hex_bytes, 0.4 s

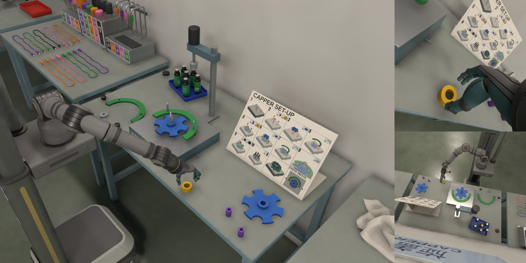R -31 1033 946, -1 100 0, 92 0 38, 55, tips 13 6 105, 20 74 105, 5 74 105. Base. Camera 1082, 1 63 77, 100 -1 0

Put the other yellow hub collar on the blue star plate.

8007FF84F8008008004A68017D78007FD81C7FF800818800800800800
